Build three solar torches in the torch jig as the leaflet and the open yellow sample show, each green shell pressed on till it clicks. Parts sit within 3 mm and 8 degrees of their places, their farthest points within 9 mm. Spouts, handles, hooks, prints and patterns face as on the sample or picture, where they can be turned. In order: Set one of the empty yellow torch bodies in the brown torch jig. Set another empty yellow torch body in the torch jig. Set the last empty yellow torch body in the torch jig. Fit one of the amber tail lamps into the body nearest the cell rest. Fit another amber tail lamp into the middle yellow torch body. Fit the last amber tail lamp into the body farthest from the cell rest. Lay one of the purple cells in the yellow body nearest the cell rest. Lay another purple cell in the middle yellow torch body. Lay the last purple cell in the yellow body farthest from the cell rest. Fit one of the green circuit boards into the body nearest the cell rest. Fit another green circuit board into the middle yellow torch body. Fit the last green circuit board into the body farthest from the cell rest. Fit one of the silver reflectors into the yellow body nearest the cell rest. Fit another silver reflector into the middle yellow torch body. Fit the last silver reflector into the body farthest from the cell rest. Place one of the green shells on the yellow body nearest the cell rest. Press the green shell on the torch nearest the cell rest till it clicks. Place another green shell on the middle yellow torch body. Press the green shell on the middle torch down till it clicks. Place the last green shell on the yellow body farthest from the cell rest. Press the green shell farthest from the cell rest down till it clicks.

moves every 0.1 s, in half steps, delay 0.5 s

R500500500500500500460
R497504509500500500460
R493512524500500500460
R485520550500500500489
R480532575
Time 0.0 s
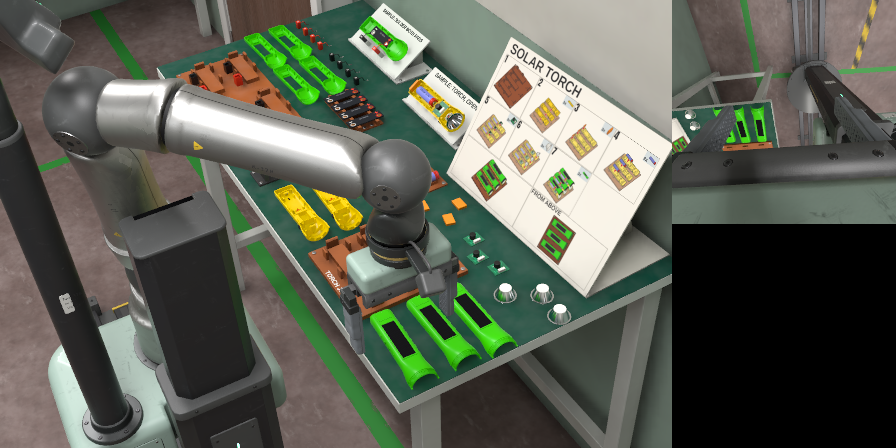C542 R504713439500600500410500456110e420647469

R476540591499500499500
R471544595
R470542597e458504495
R474540598500500500500e469502506
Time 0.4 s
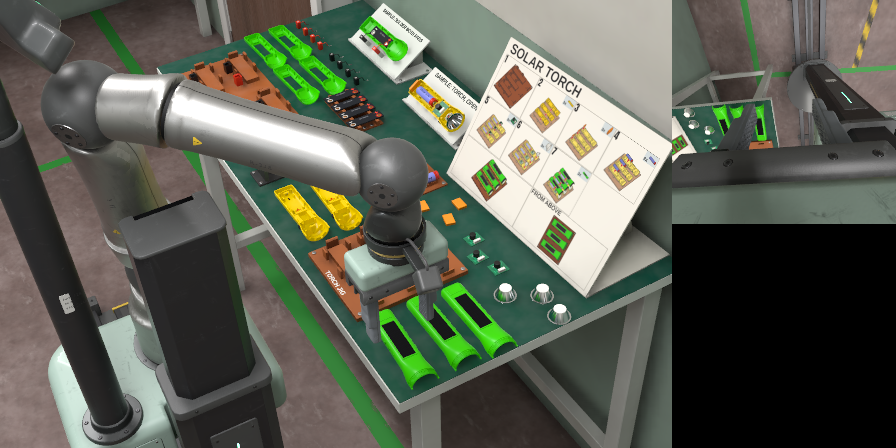C542 R503714443500600500410500456060e419646471

R474542598e478498517
R473542596e482500510
R473542596500500500500e487502502
R473542596e494500500
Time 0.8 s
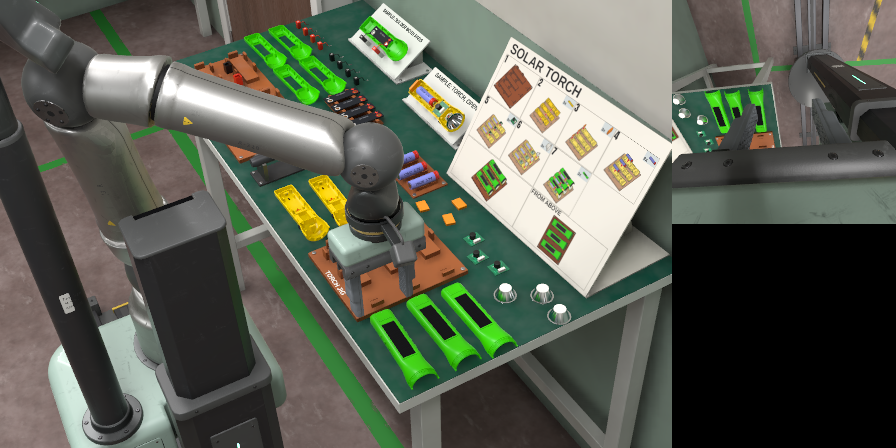C542 R498723463501600499410500456060e412644480

R473542596500498500500
R474542598
R473542596500500500500
R473542596
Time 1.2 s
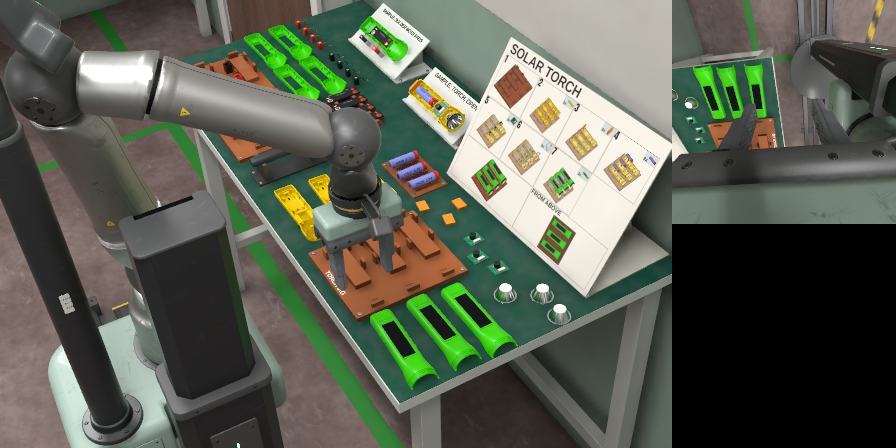C542 R492733484501600498410500456060e406644482

R473542596501500499500
R473544596
R473542596500500500500
R474542598
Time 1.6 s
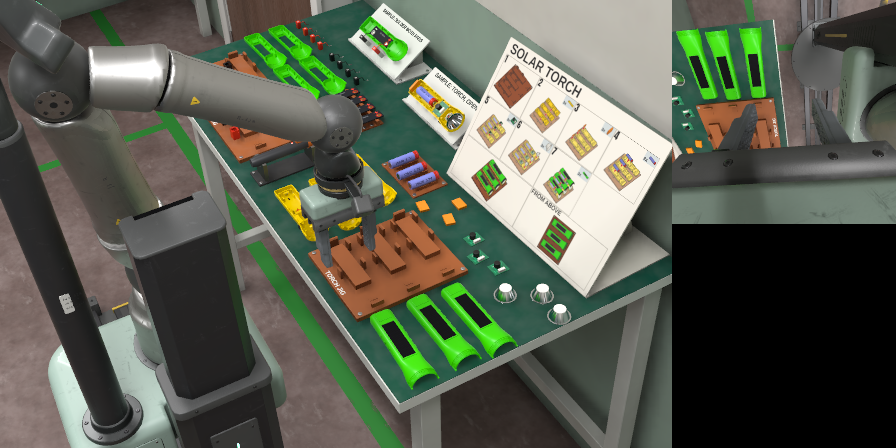C542 R486742506501600497410499456060e407644483

R474542598
R474542598501500499500
R474542598
R474542598499498499500
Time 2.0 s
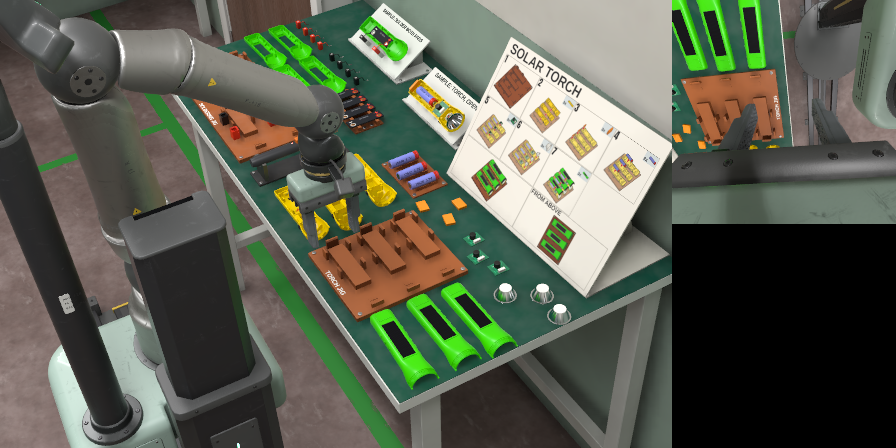C542 R479752527502600497410500456060e414642489

R477542598
R474542598
R473542596
R474542598
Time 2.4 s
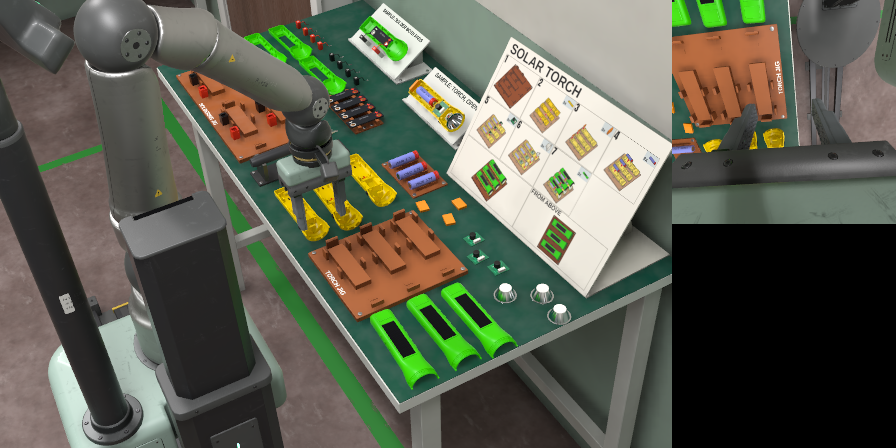C542 R473762549502600496410500456060e423641503

R474544595500500500500e521532582
R476544588
R482544570
R489544543
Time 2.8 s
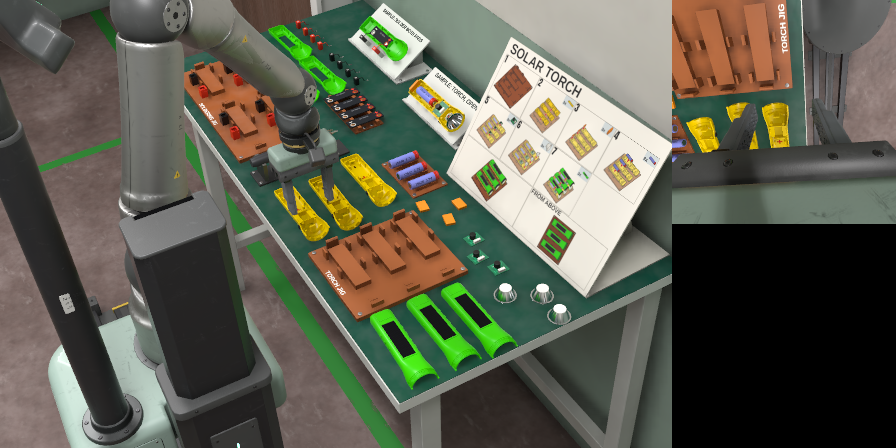C542 R467771570503600495410500455060e430644522

R496538518
R500528508
R500516503
R500508500
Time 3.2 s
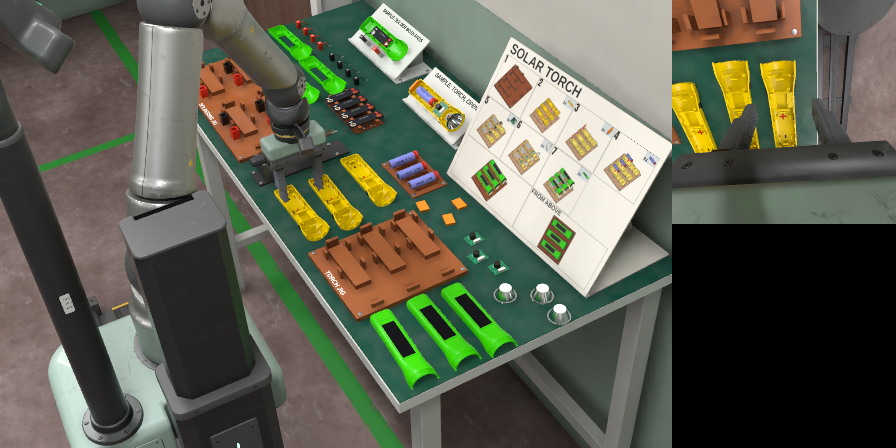C542 R462781590503600494410500455060e434651541

R499504499
R500502500499500499500
hold
R500500500500500500500
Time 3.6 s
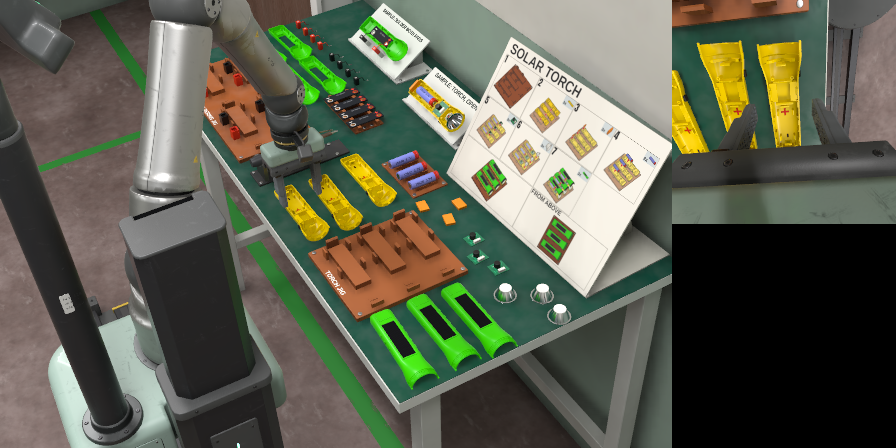C542 R461788595503600494410500455060e436656550

hold
R500508500
R500522503
R500534503
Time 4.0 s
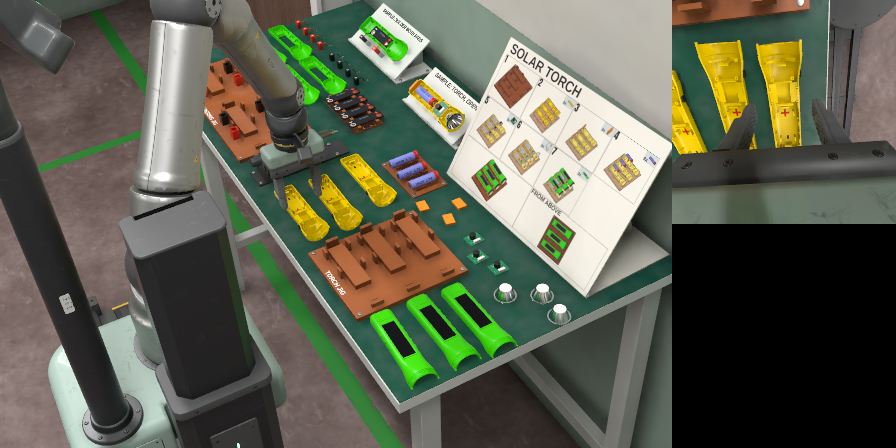C542 R461789595503600494410500456060e436657551

R500538503
R499534501
R500526500
R500516500
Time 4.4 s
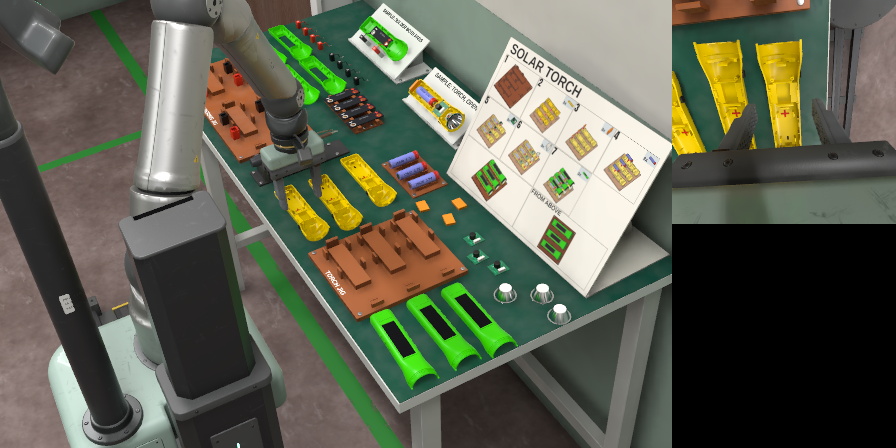C542 R461791595503600494410500456060e436657551

R500508500
hold
hold
R500500500500500500477
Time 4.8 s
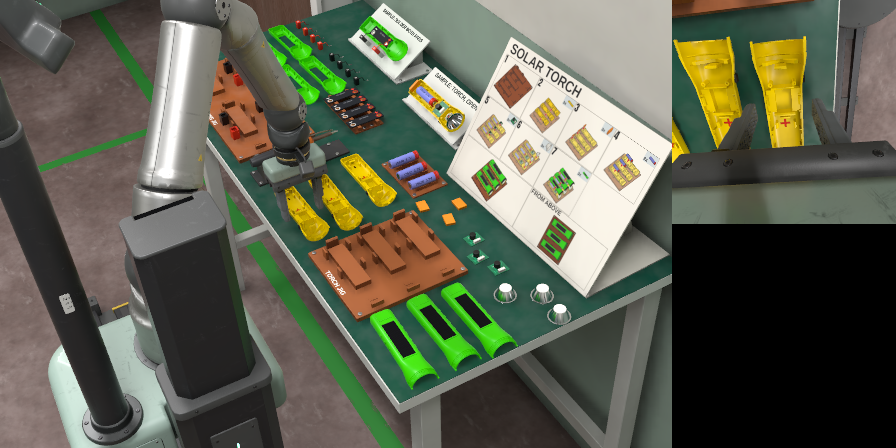C542 R461798595503600494410500456060e438662557

hold
hold
hold
hold
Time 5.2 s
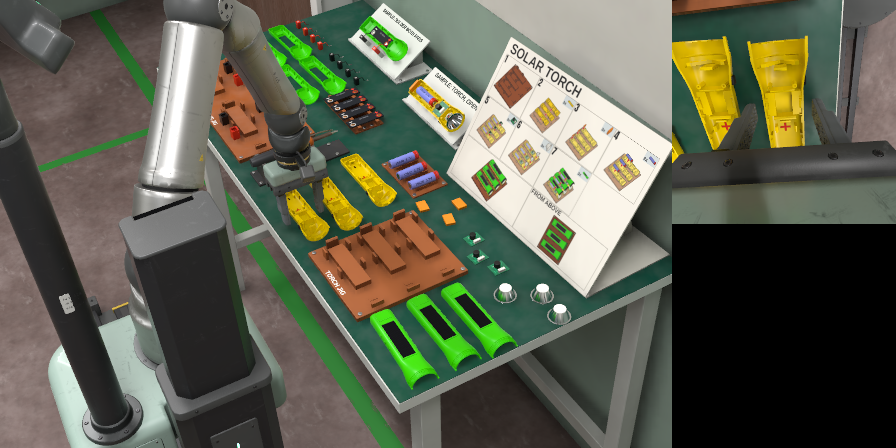C542 R461800595503600494410500456060e438663558

R500500500500500500496
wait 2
R500484500
R501468499
R510456484
R518452467501500501500
R532466442
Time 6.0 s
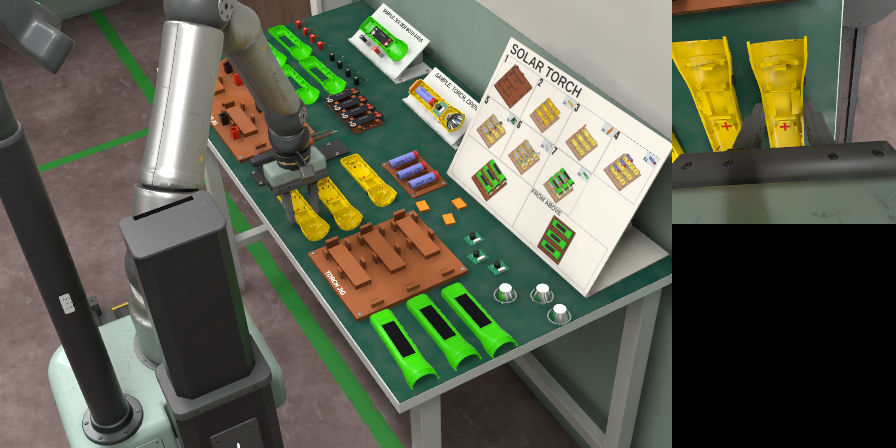C542 R461800595503600494410500456040e438663558

R544486423503500500500
R550494415504500501500
R548496410
R548496410501500501500
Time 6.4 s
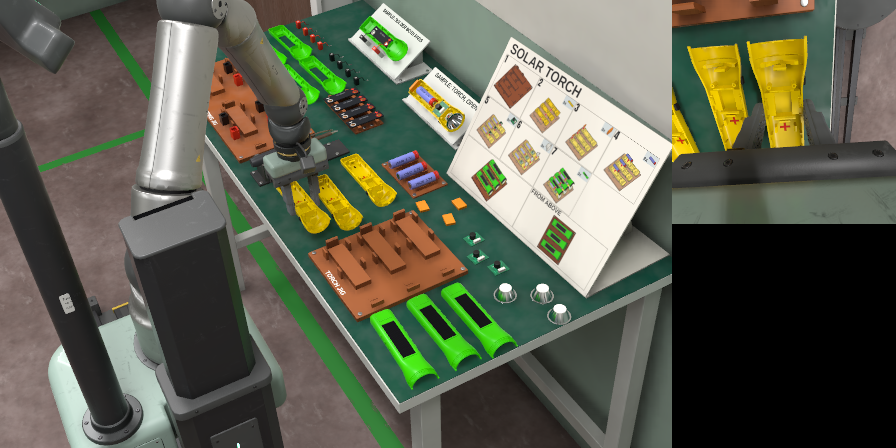C542 R462792593503600495410500456040e437659554

R548496413501498501500
R549496416501498501500
R544498423501500501500
R533500440
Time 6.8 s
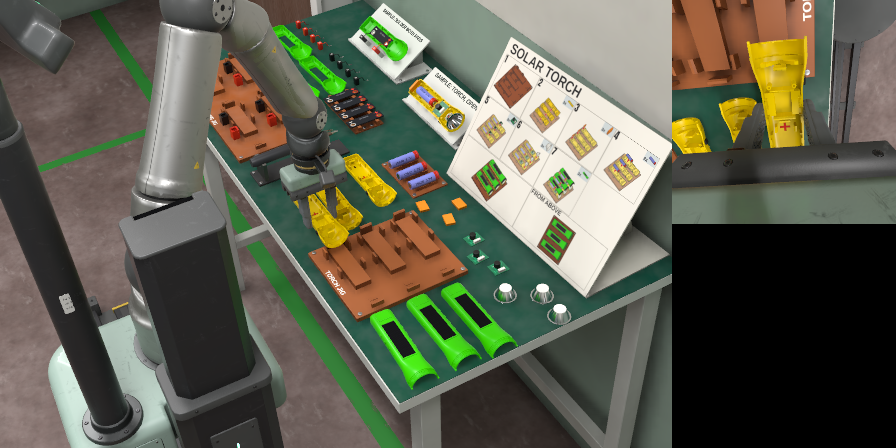C542 R472789576502600497410500455040e441653542

R522504460500500500500
R512510479
R506514491
R501510499
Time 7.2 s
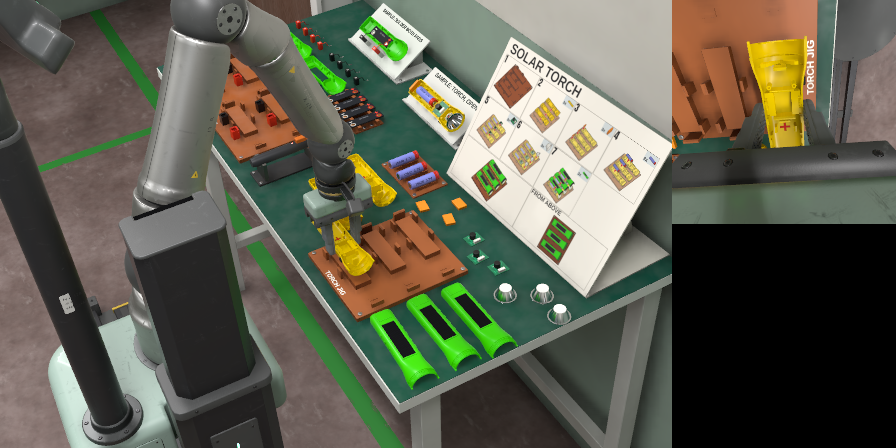C542 R482788557501600499411500455040e447651531

R500504500
R500502500
R500502500501500501500
hold
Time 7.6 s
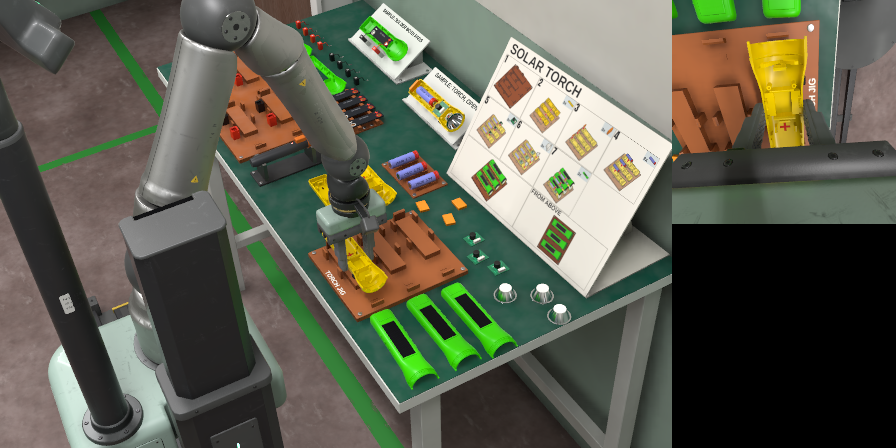C542 R487790549500600499411500455040e451651526

hold
R500510500
R500522500
R501524501
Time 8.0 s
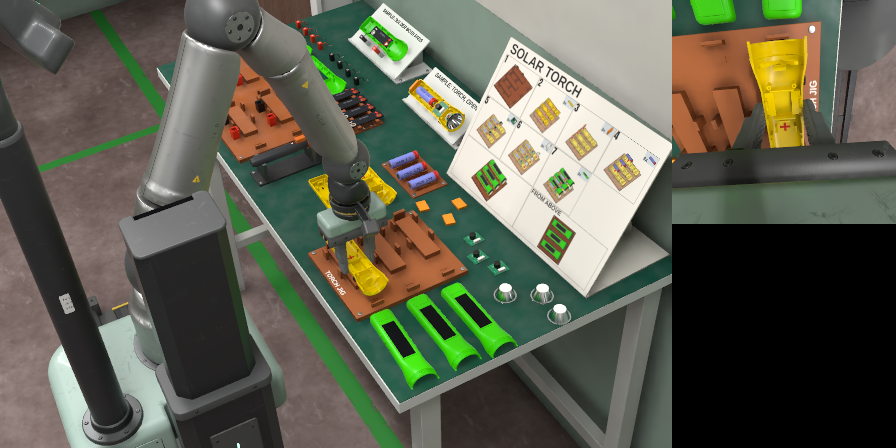C542 R487791549500600499411500455040e452651527

R500520500
R500512500501500499500
R500506500
hold
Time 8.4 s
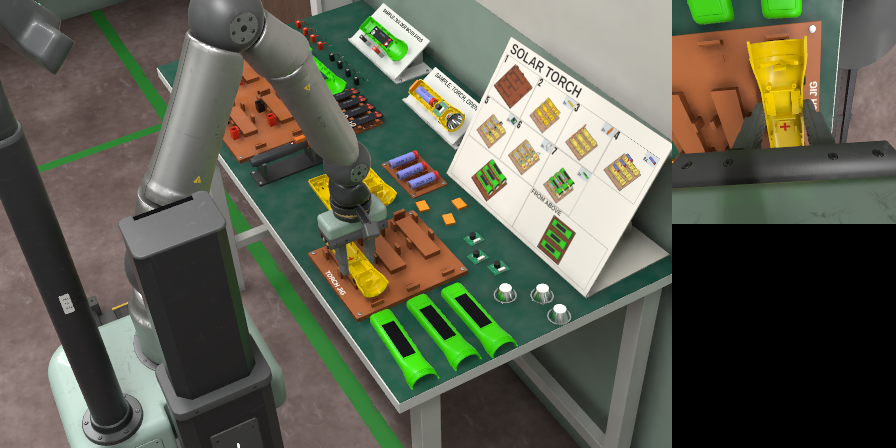C542 R487792549500600500411500455040e453652527

hold
R500502500500500500510
hold
hold
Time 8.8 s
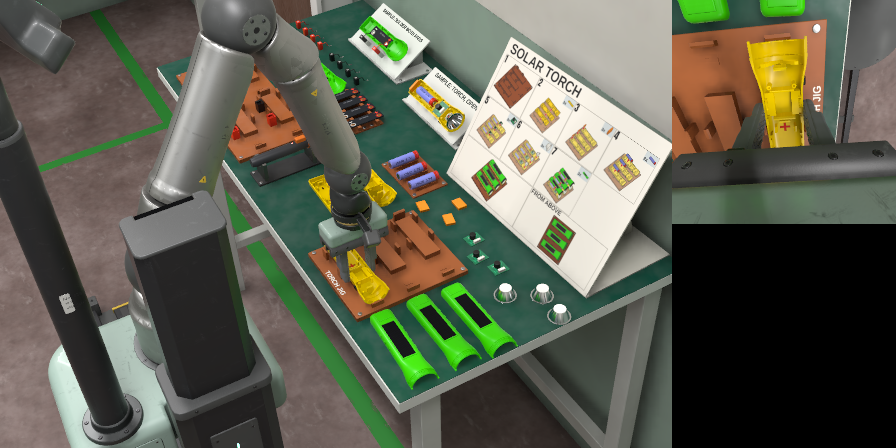C542 R487796549500600500411500455040e457654529

hold
hold
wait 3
R499484501
R499470504
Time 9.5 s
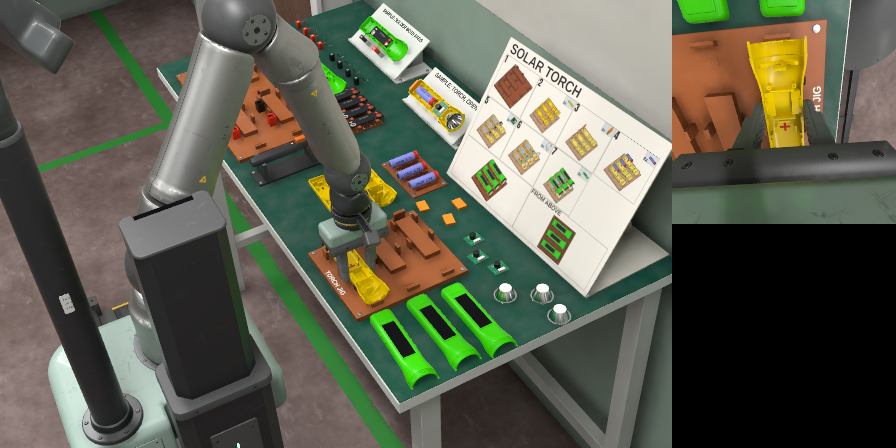C542 R487796549500600500411500455047e457654530

R496466521
R492468545499502499510
R488478572496502499500
R483490589496502499500
R483498598
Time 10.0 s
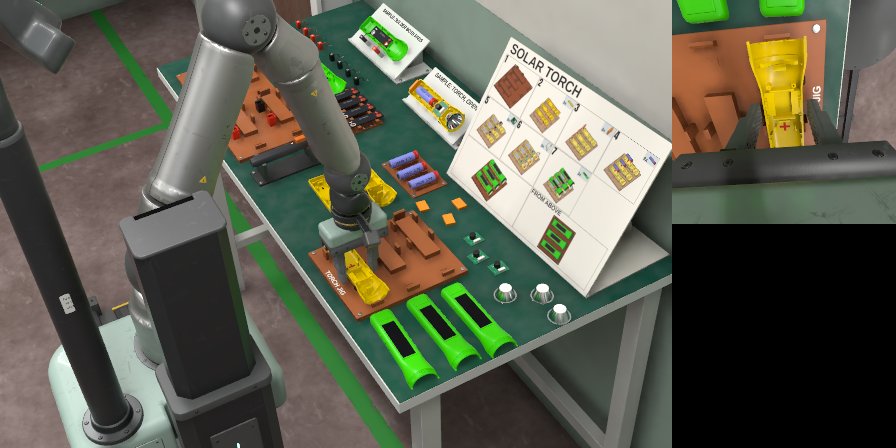C542 R487795549500600500411500455050e456654529

R481498599499502499500
R481498599497504500500
R481496596496504499500
R483496592
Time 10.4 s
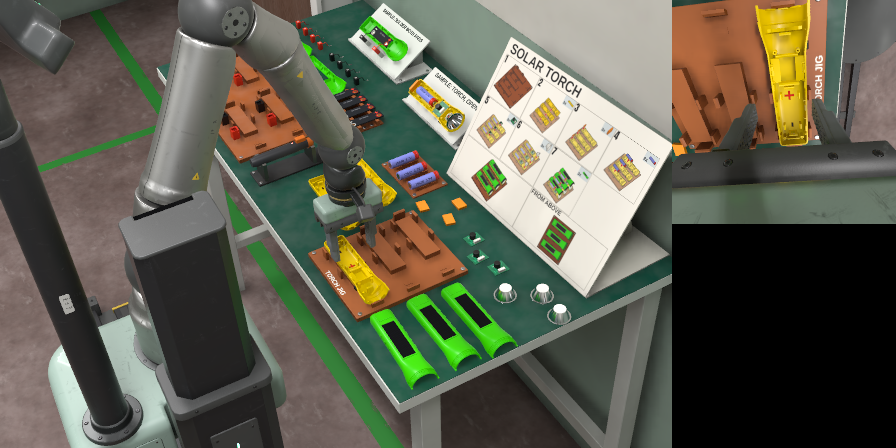C542 R485788559501600499410500455060e449652531

R485498584499502499500
R489502562
R491506544
R496510524
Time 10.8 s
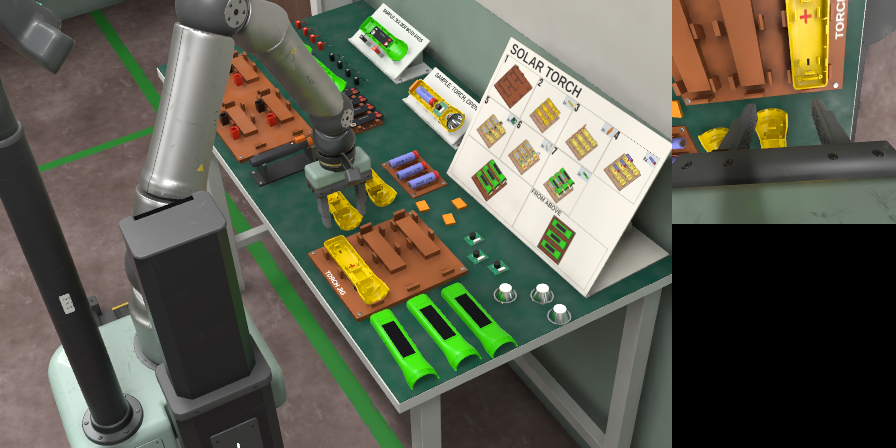C542 R481788581502600496410500457060e446655543

R499514510500500500500
R500510503
hold
R500502500
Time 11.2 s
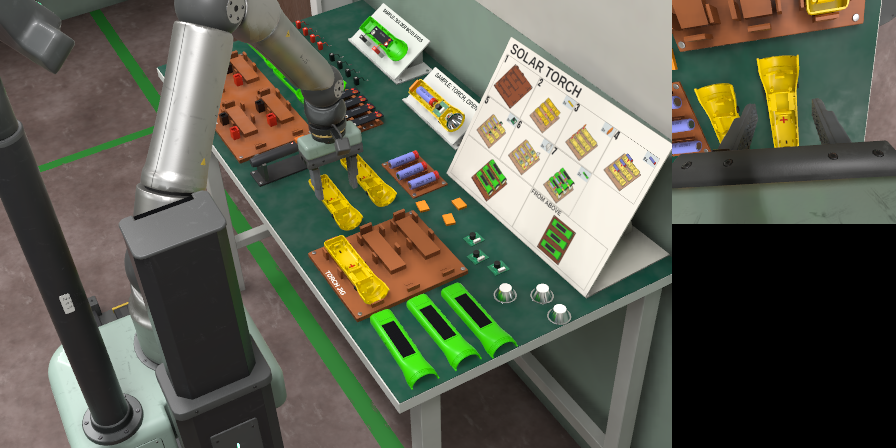C542 R478788598503600494409500459060e444660552

hold
hold
hold
R500514500
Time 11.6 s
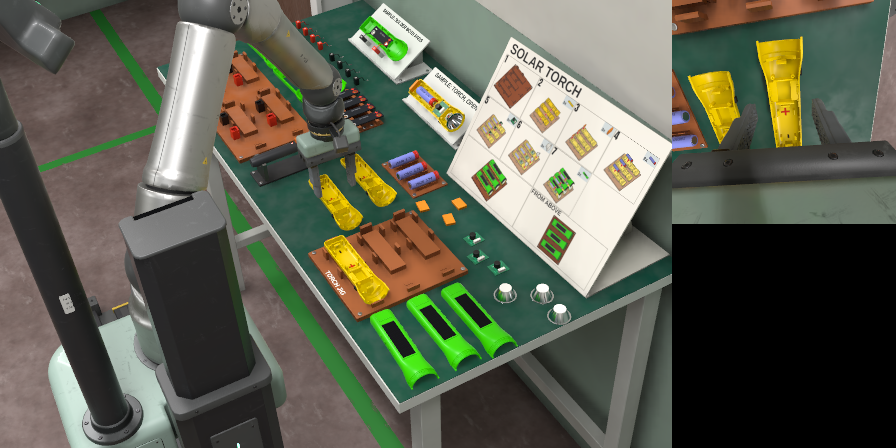C542 R477790602503600494409500459060e444663555

R500526500
R499534499
R499536499
R500530500
R500520500
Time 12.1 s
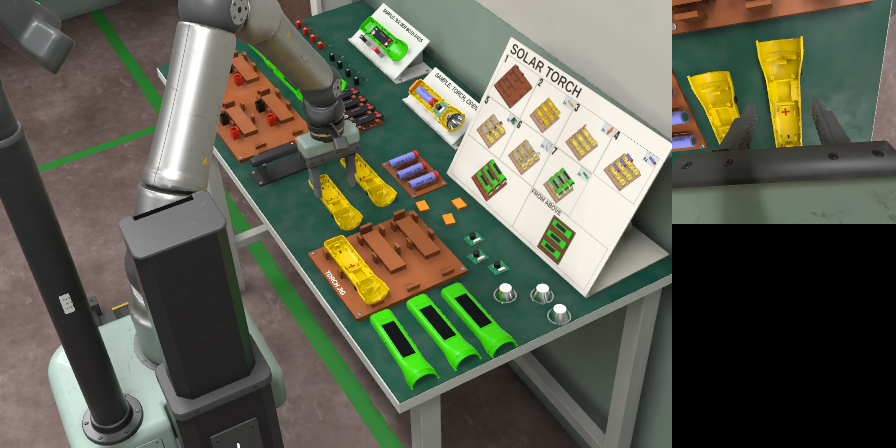C542 R477790602503600494409500459060e444663556

R500510500
R499506501
hold
R500500500
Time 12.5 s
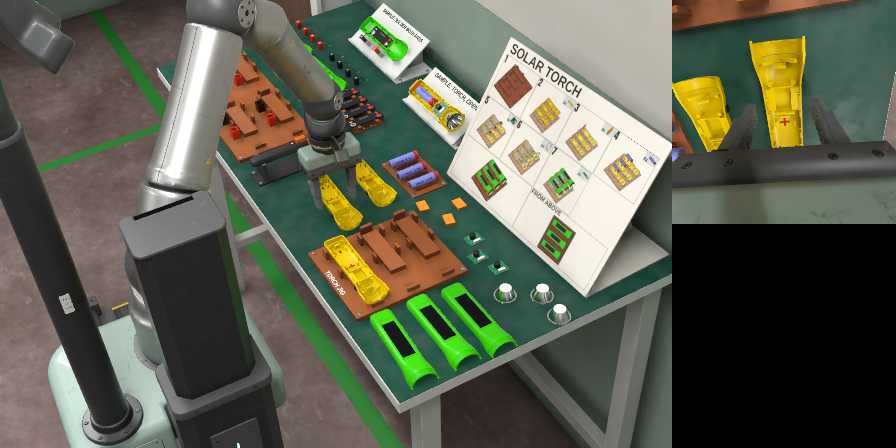C542 R477798602503600494409500459060e446666559

R500500500500500500477
R500500500
hold
hold
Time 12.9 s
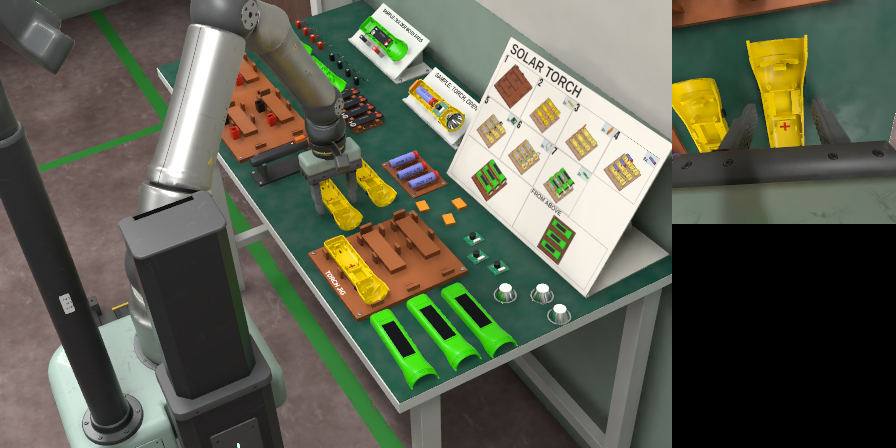C542 R477800602503600494409500459060e447668561

hold
R500500500500500500496
hold
hold
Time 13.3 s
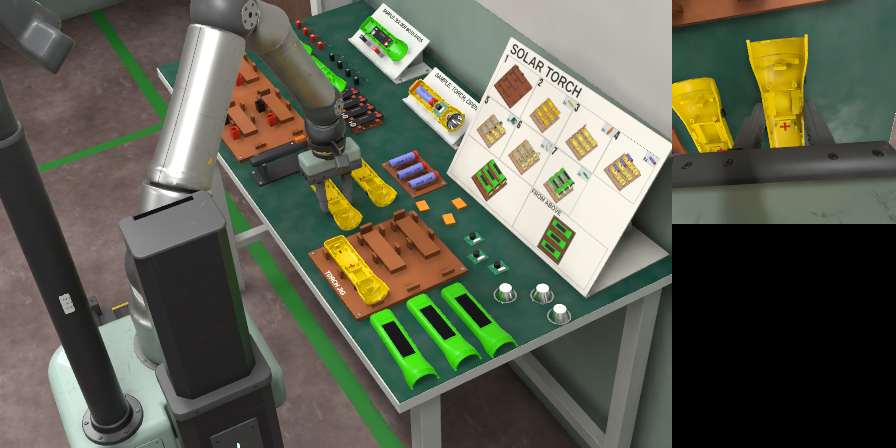C542 R477800602503600494409500459040e447668561

R500484500
R503468497
R508456486
R518452470
R532466444501498501500
R544486423504498501500
R550494415504498501500
R548494413
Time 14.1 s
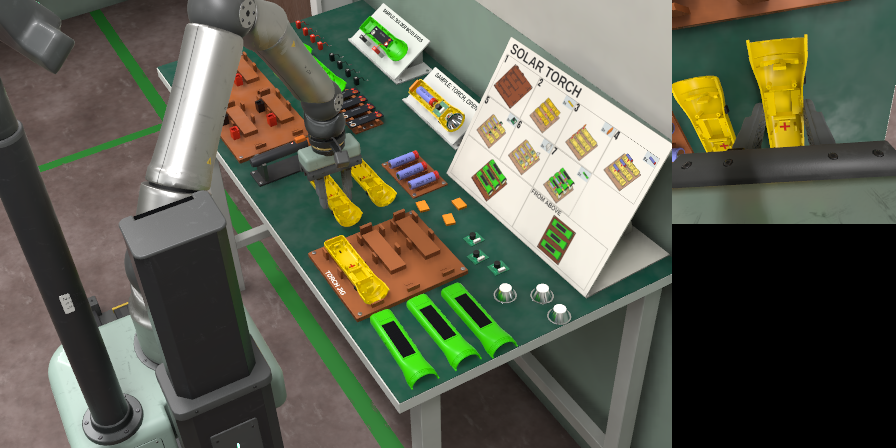C542 R477797602503600494409500459040e446666559

R550496415501498501500
R549496416501496501500
R546496419501496501500
R543496427503498500500
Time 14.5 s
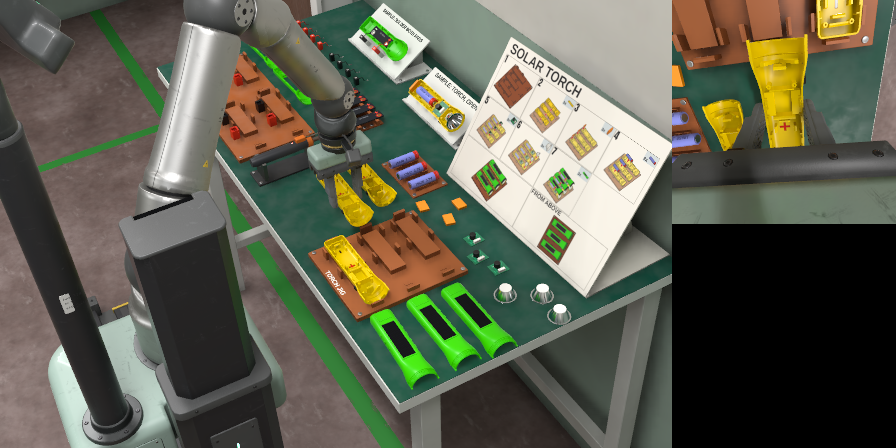C542 R484790590502600496409500458040e448660549

R533502443
R521506462501500501500
R511510480
R506512491
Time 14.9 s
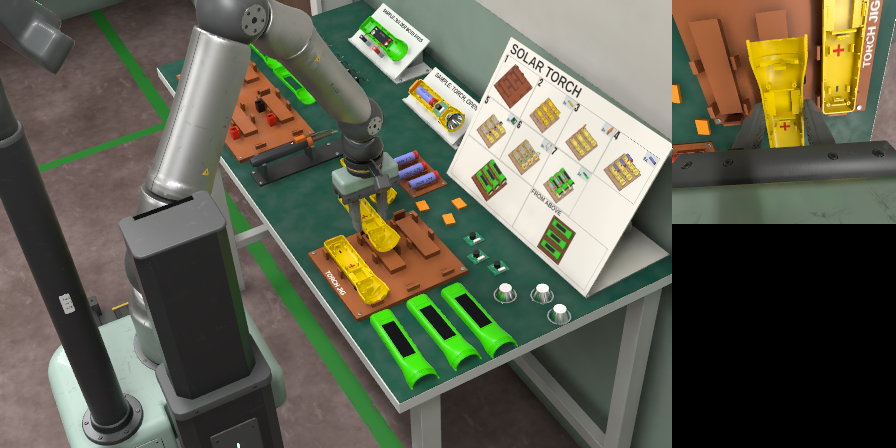C542 R495789571501600498410500456040e454656538

R501510499
hold
R500502500
hold
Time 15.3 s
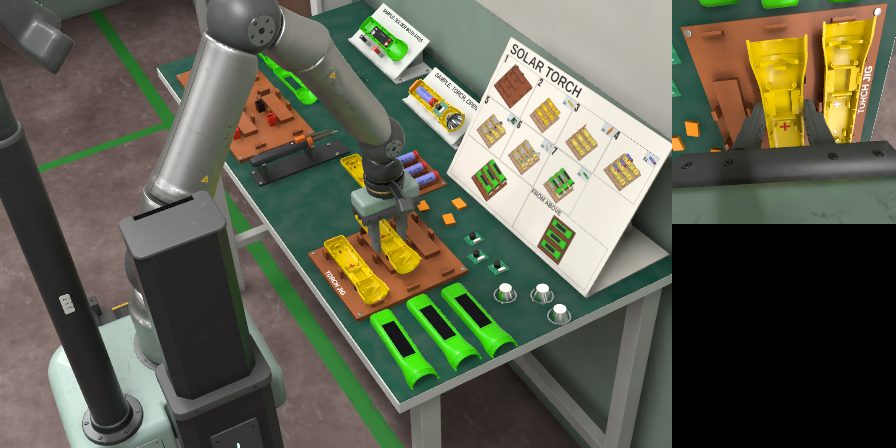C542 R502789558500600500411500455040e459655531

hold
hold
R501512501500498500500
R501522501
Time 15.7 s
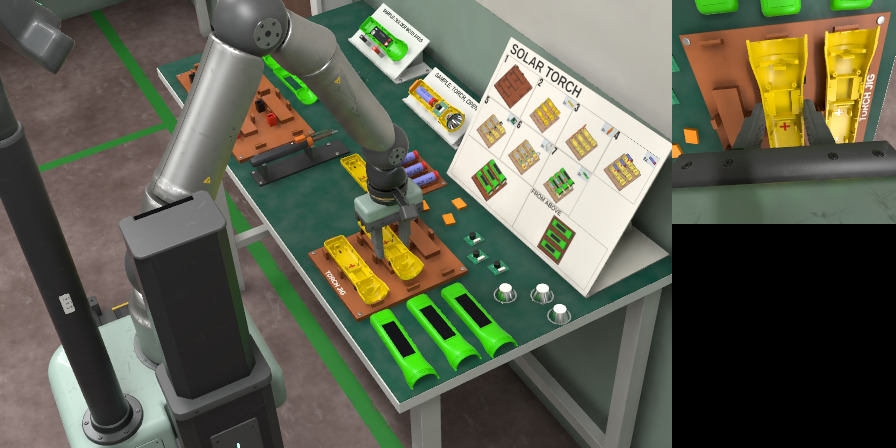C542 R503791557500600500411500455040e460656531

R500524500
R500520500
R500512500
R500506500
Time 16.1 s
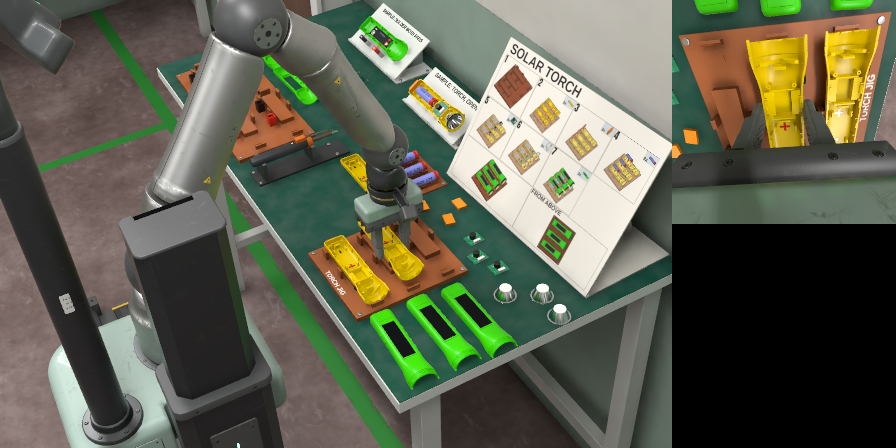C542 R503791557500600500411500455040e460657531

hold
hold
hold
R500500500500500500510
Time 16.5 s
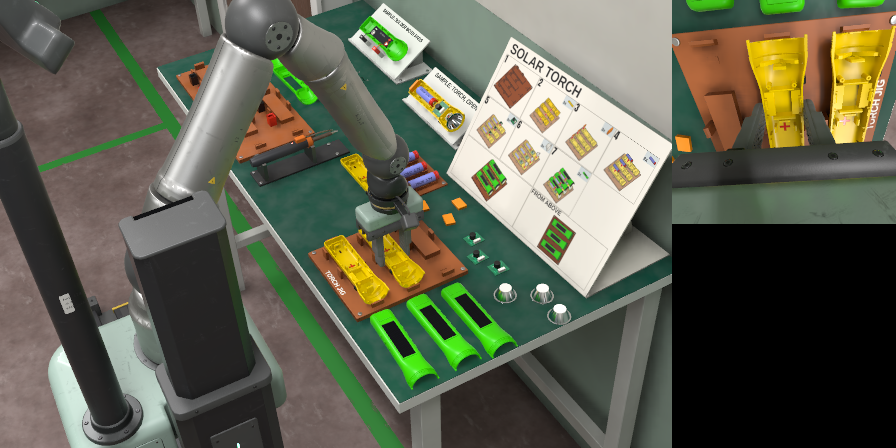C542 R503796557500600500411500455040e464659533

hold
hold
hold
hold
hold
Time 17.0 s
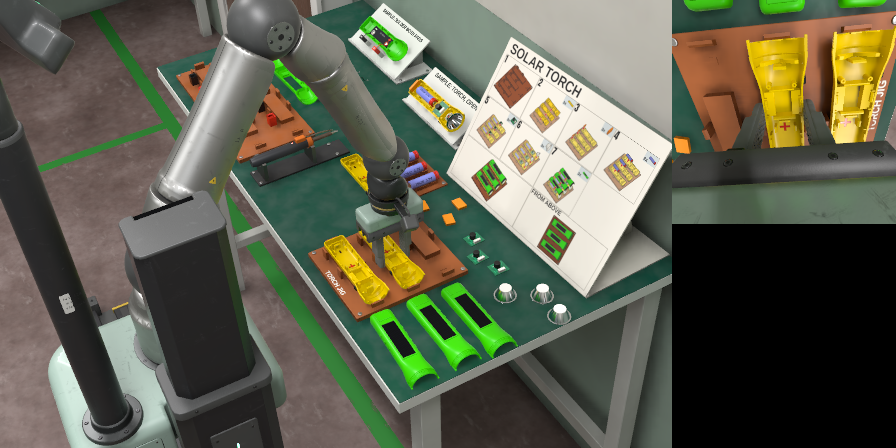C542 R503797557500600500411500455040e464659533

R499484501
R499468507
R495464528
R494470555499500499510
R488482581497502497500
R486492598
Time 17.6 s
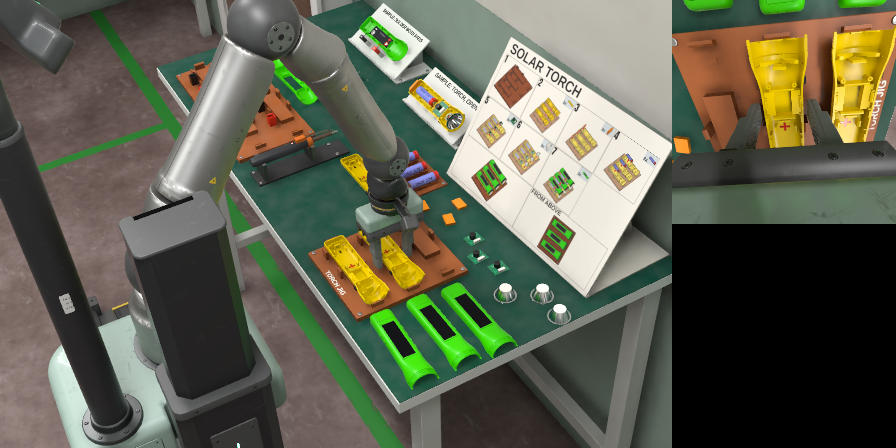C542 R503796557500600500411500455050e464660533

R483498606497502500500
R484496608496502499500
R484496605
R484496605499500499500
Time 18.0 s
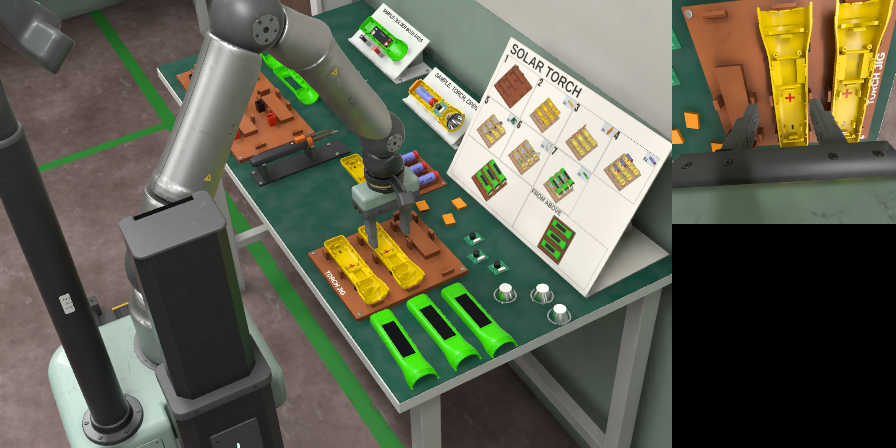C542 R502789566501600499411501455060e459657534

R486498603499502499500
R486498598499502499500
R490500576499500499500
R491504555499500499500
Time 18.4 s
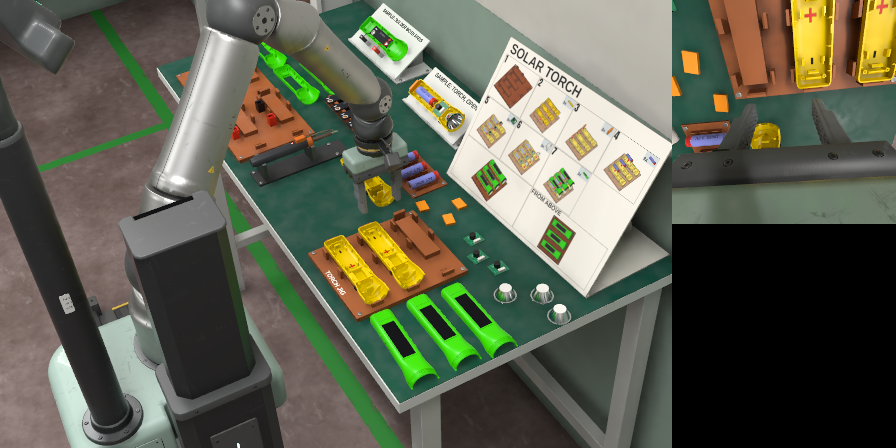C542 R498788592502600496410500456060e455663549

R495510531
R499514513
R500510503
R499506501
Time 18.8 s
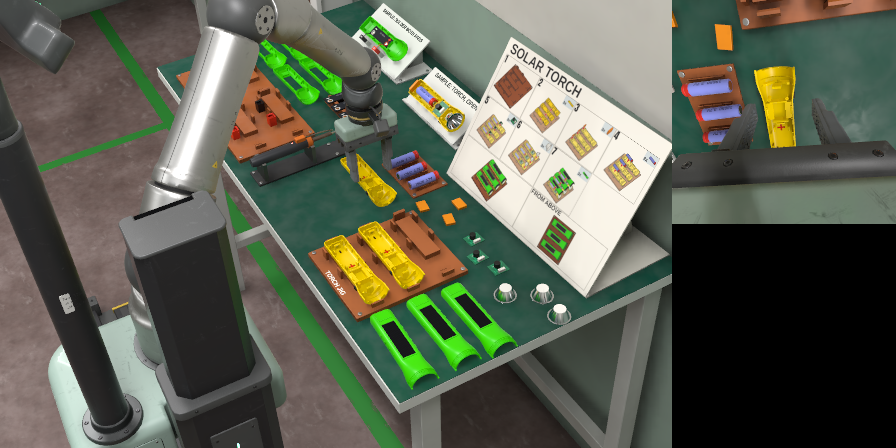C542 R495787611503600495410500457060e453668558

hold
R500502500
hold
hold
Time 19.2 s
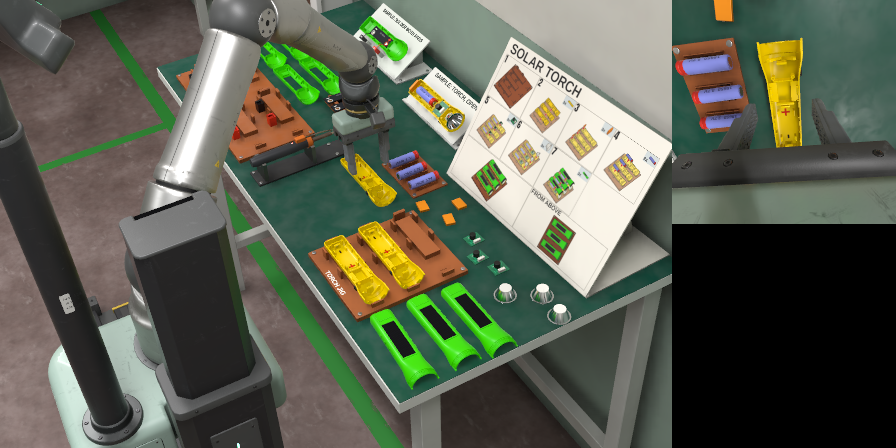C542 R494790617503600494410500457060e453673563

R500512500
R500526500
R500534500
R499536499
R500530500
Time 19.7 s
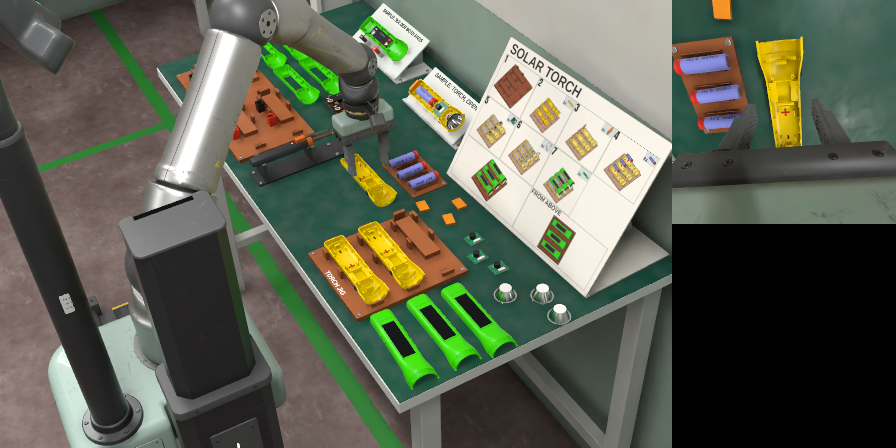C542 R494790617503600494410501457060e453673564

R500520500
R500510500
R500506500
hold
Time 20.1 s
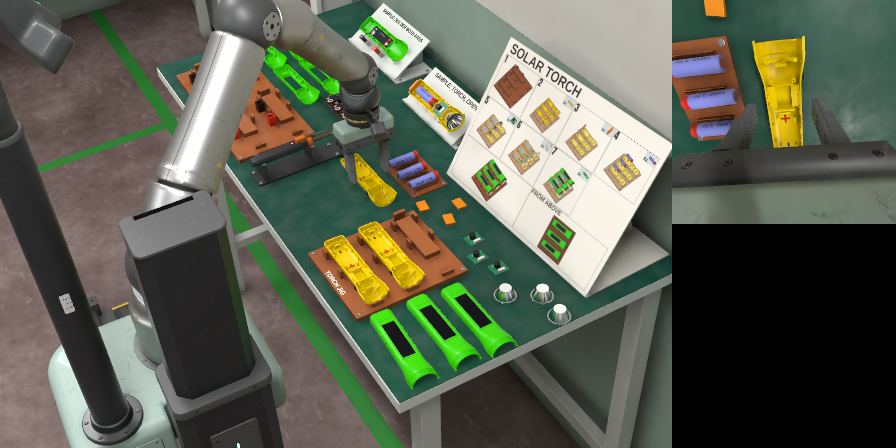C542 R494796617503600494410501457060e454676565

R500500500500500500477
hold
hold
hold
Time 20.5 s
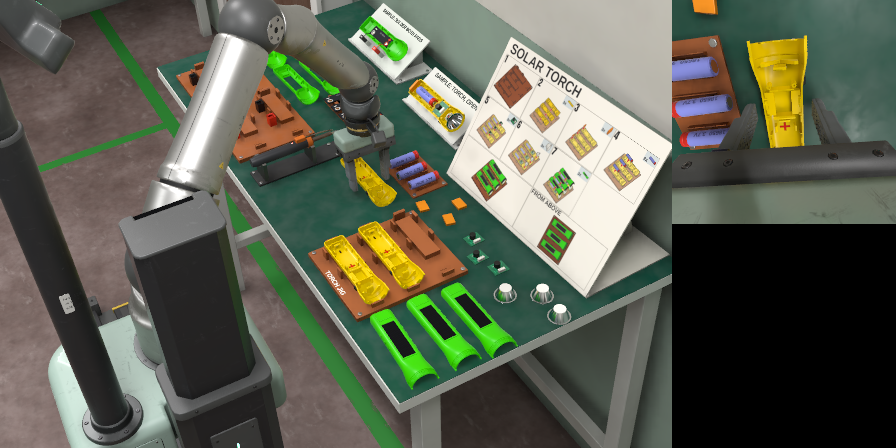C542 R494800617503600494410501457060e455678567

hold
R500500500500500500496
hold
hold
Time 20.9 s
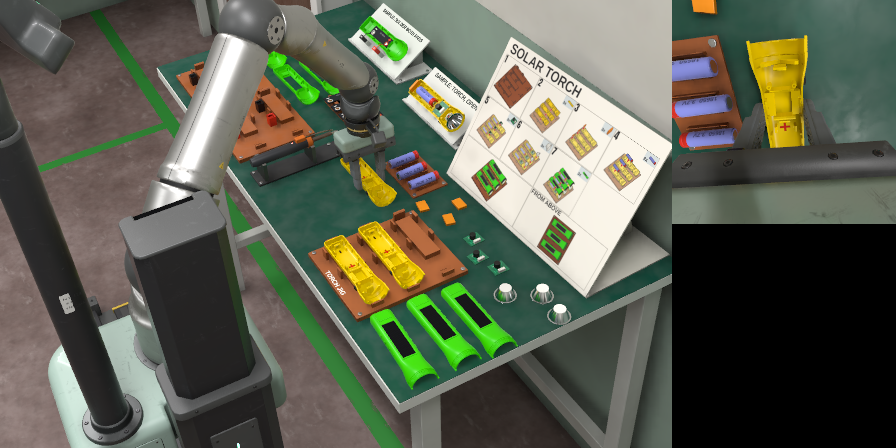C542 R494800617503600494410501457040e455678567

R500484500
R501466496
R508454480
R519452460501500501500
R533466435
R541486415503498503500
R544496406
R546496405501500501500
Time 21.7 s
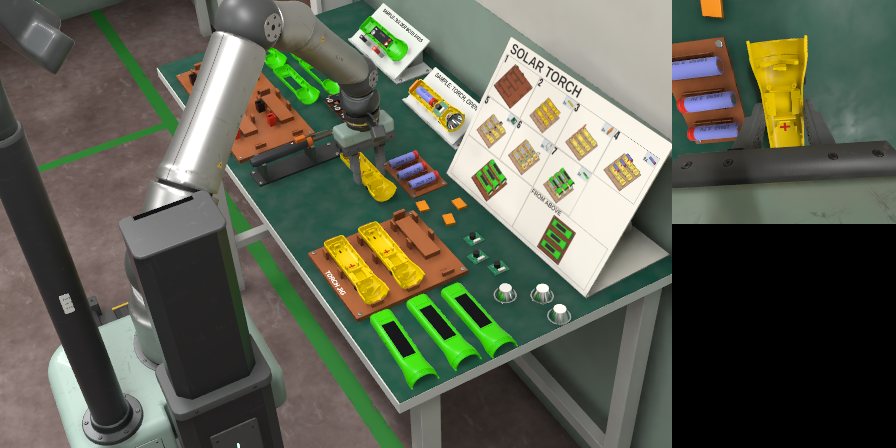C542 R494795617503600495410501457040e454676566

R547496406501500501500
R546496405503498503500
R544496409
R541496415503498500500
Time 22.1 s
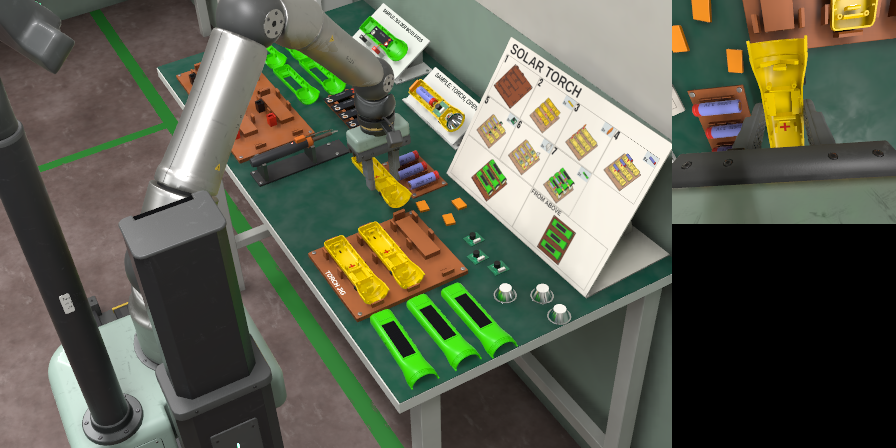C542 R502789601502600497410500456040e457668556

R533500432
R523504450
R514510472
R507512487
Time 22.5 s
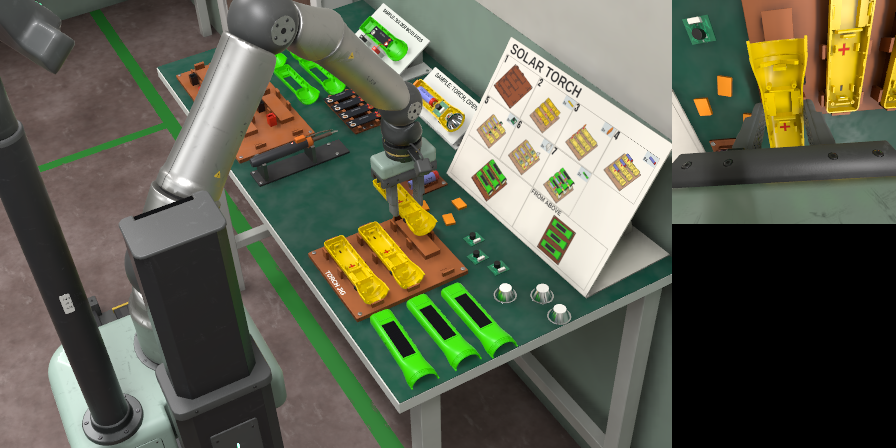C542 R512788580501600499410500456040e463664544

R503510497
R500506500
R500504500501500501500
hold
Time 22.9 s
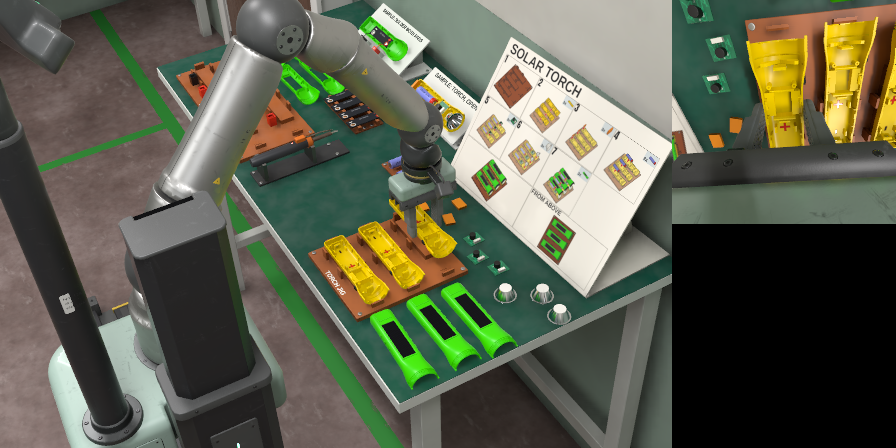C542 R519789566501600500411500455040e467662535

R500500500
hold
hold
R500512500
